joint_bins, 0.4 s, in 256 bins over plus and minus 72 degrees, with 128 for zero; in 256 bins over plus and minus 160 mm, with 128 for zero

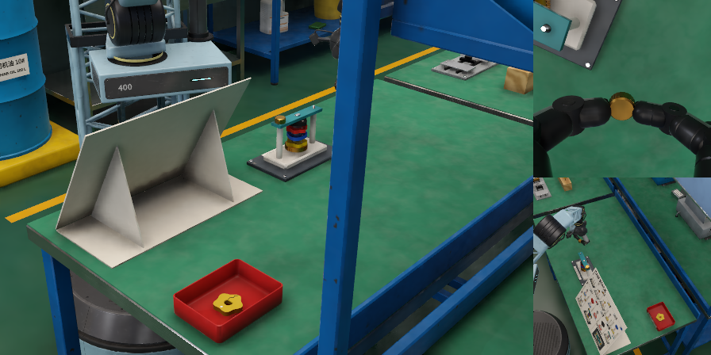R joints -6 36 59 114 -38 52 -56, 418 461 991, -1 2 -100, -77 63 2, 19, tips 0 -22 157, 30 95 176, 0 19 159, -30 100 174. Torso joints 484. Base. Camera 1905 -309 1640, -83 31 -47, 34 94 2

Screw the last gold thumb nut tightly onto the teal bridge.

148 133 150 134 120 139 65 6 128 128 128 128 128 128 128 128 128 128 125 129 128 128 128 128
